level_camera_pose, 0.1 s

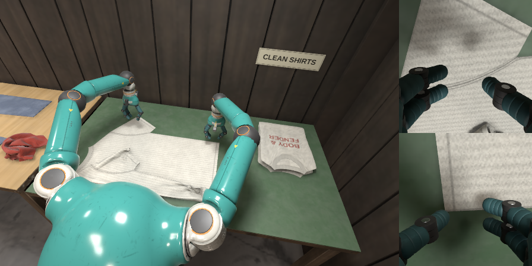R 121 784 798, 0 100 0, -99 0 15, 34, tips 0 -26 144, 12 26 146, -12 26 146. L -336 758 905, -1 100 -7, 95 -1 -31, 36, tips 0 26 145, 12 -26 146, -12 -26 146. Base. Camera 1652, 3 69 72, 100 -5 0
R530696449500600500401500515034t500500500i500500500m500500500 L416690476499600493595499469036t500500500i500500500m500500500 B500500500

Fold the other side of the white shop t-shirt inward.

R530697450500600500401500515040t500496501i500503500m500502501 L417692482501600497591498459040t500503500i500498501m500498501
